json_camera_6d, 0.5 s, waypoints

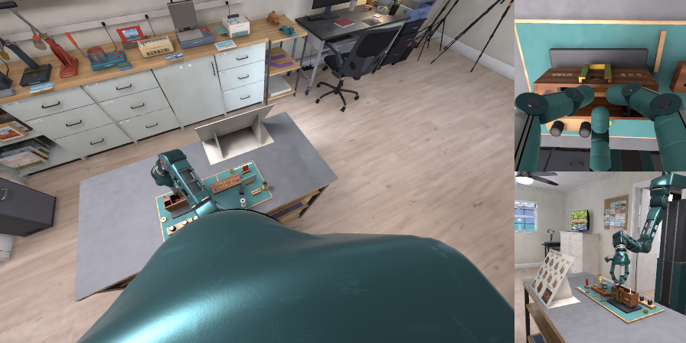R -364 66 777, -5 48 88, 100 9 1, 15, tips 0 -16 152, 14 8 152, -14 8 153. Base. Camera 858, 0 -50 -87
{"arm": {"position": [-0.364, 0.066, 0.777], "rotation": [0.079, -0.872, 0.483, 0.995, 0.095, 0.008], "gripper": 0.015, "thumb": [0.000, -0.016, 0.152], "index": [0.014, 0.008, 0.152], "middle": [-0.014, 0.008, 0.153]}, "base": [0.000, 0.000, 0.000]}

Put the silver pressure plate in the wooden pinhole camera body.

{"arm": {"position": [-0.238, -0.010, 0.774], "rotation": [0.171, -0.985, -0.034, 0.940, 0.153, 0.304], "gripper": 0.019, "thumb": [0.000, -0.018, 0.152], "index": [0.016, 0.009, 0.152], "middle": [-0.016, 0.009, 0.152]}, "base": [0.000, 0.000, 0.000]}
